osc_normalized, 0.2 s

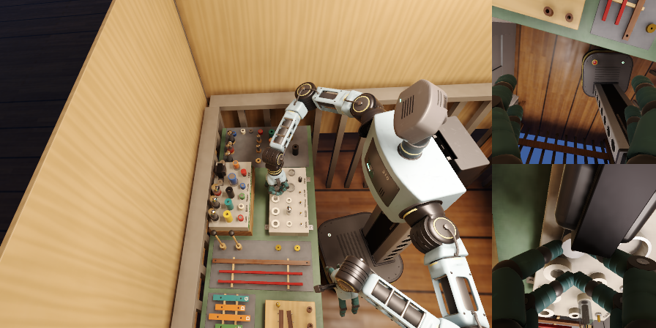R 425 -184 894, -1 22 -98, -100 -6 0, 17, tips 18 -16 130, 19 17 130, -19 5 125, -19 -5 126. L 341 300 1120, 0 0 -100, 0 -100 0, 112, tips 19 66 131, 19 -66 131, -19 -66 131, -19 66 131. Base. Camera 537 432 2176, 0 -53 -85, -97 19 -12

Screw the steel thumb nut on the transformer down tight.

[0.015, -0.004, 0.001, 0.000, 0.002, -0.203, 0.96, -0.001, 0.041, -0.031, 0.000, -0.052, -0.060, 0.000, -0.045, -0.047, 0.000, 0.048, -0.046, 0.000, 0.000, 0.000, 0.000, 0.000, 0.000, -1.00, 0.000, 0.000, 0.000, 0.000, 0.000, 0.000, 0.000, 0.000, 0.000, 0.000, 0.000, 0.000, 0.000, 0.000, 0.000]
